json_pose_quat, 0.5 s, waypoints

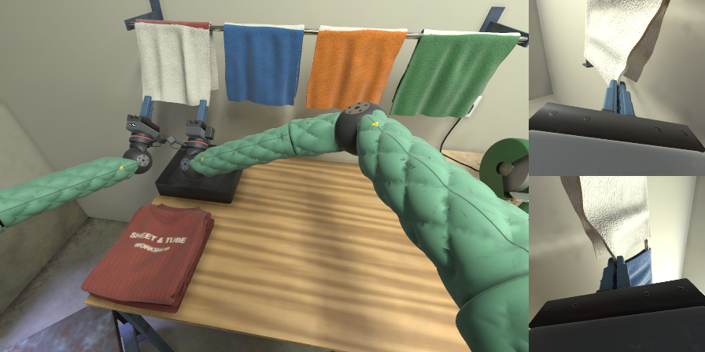R 898 206 1156, 75 -10 66, -65 9 75, 3. L 926 396 1156, 75 -11 65, 65 -9 -76, 3. Base. Head 0 41. Camera 151 7 1508, 75 0 -66, 0 -100 0
{"right": {"position": [0.898, 0.206, 1.156], "rotation": [0.687, 0.312, 0.272, 0.597], "gripper": 0.003}, "left": {"position": [0.926, 0.396, 1.156], "rotation": [0.595, -0.271, 0.315, -0.688], "gripper": 0.003}, "base": [0.000, 0.000, 0.000], "head": [0.002, 0.716]}

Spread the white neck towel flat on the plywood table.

{"right": {"position": [0.830, 0.215, 1.187], "rotation": [0.661, 0.368, 0.316, 0.572], "gripper": 0.000}, "left": {"position": [0.858, 0.407, 1.187], "rotation": [0.573, -0.316, 0.368, -0.660], "gripper": 0.000}, "head": [0.005, 0.717]}
